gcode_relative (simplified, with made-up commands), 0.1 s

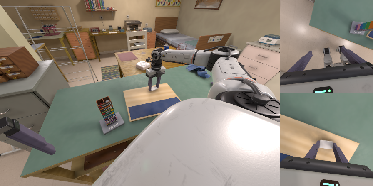R 416 -550 29, 0 0 -100, -36 -93 0, 57. L 350 106 225, 0 0 -100, 0 -100 0, 128. Base. Head -48 43. Camera 125 -62 496, 48 -54 -68, -75 -66 0

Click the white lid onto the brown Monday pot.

T1 G91 G1 X0.1 Y0.1 Z9.7 A0.0 B0.0 C0.0 S47.8
